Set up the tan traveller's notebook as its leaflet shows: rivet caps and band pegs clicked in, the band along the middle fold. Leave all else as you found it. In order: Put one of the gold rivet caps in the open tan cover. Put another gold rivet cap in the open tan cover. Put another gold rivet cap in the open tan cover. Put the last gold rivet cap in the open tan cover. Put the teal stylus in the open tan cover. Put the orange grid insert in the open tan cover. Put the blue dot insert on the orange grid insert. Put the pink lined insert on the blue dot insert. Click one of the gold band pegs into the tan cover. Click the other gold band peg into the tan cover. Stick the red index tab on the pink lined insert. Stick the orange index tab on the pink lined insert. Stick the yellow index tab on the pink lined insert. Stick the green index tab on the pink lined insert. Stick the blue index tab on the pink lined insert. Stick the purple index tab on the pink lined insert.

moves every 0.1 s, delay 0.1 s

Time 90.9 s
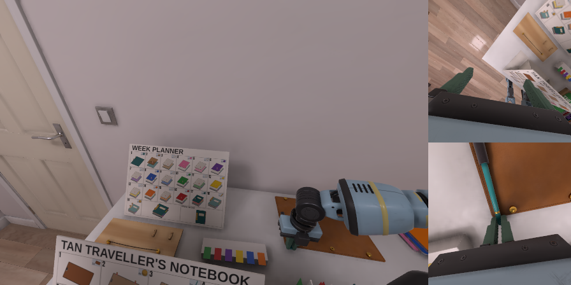C529 R568646330500600500599500484008e627559293 L391556289501600501595499530110e380498214

hold
hold
hold
R500500500500500500510
R500500500500500500508
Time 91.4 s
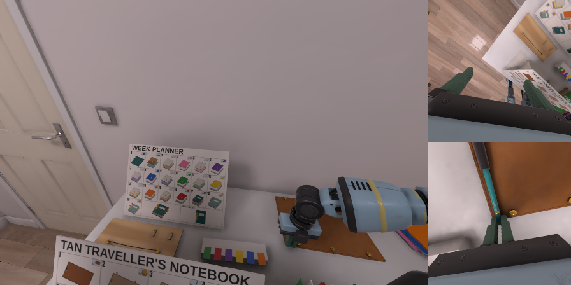C529 R568646330500600500599500484008e627558294 L391556289501600501595499530110e380498214

hold
hold
R499500493
R497500480
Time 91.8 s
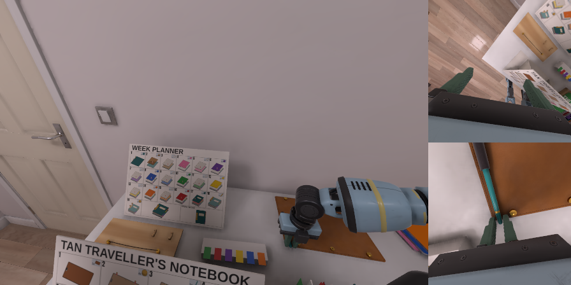C529 R568646330500600500599500484016e627558293 L391556289501600501595499530110e380498213

R497500478
R498500488
hold
hold
